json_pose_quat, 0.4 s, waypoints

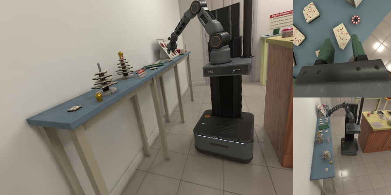R -173 -530 956, -43 -54 -72, -83 56 8, 42. Base. Camera 1333 224 1042, -74 -60 -32, -56 80 -20
{"arm": {"position": [-0.173, -0.530, 0.956], "rotation": [0.344, 0.448, -0.813, 0.142], "gripper": 0.042}, "base": [0.000, 0.000, 0.000]}

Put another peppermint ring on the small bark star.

{"arm": {"position": [-0.263, -0.566, 0.929], "rotation": [0.258, 0.369, -0.886, 0.108]}}
